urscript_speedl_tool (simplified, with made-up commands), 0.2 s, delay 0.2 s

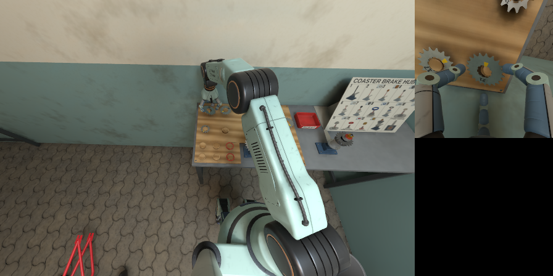R 13 667 569, 0 100 1, -93 0 36, 76, tips 0 -46 146, 40 23 146, -40 23 146. Base. Camera 1507, 0 89 46, 100 0 0

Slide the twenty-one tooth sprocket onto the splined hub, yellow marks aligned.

speedl(in_tool([-0.001, -0.004, 0.036, 0.00, 0.00, 0.00]), a=5)
rq_move(118)
set_thumb([0.000, 0.000, 0.000])
set_index([0.000, 0.000, 0.000])
set_middle([0.000, 0.000, 0.000])
set_base([0.000, 0.000, 0.00])
